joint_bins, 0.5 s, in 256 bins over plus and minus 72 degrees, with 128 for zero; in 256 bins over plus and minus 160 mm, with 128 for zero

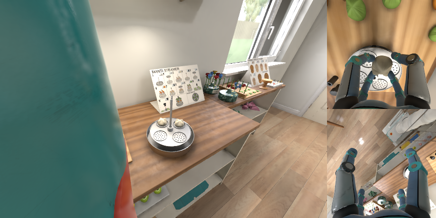R joints 92 33 -49 93 98 -115 -8, 412 -74 505, 0 0 -100, 0 100 0, 126, tips 0 -73 123, 72 0 123, 0 72 123, -72 0 123. L joints -41 12 63 105 -139 97 71, -77 615 97, -1 0 -100, -70 71 0, 51, tips 0 37 123, 28 0 123, 0 -28 123, -28 0 123. Torso joints 611. Base. Head 60 32. Camera 120 78 428, 42 74 -53, 87 -50 0

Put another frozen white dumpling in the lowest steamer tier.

128 128 128 128 128 128 128 255 128 128 128 128 128 128 128 128 128 128 128 128 131 144 109 131 131 128 119 99 128 128 128 128 128 128 128 128 128 128 128 128 128 128 128 128 128 128
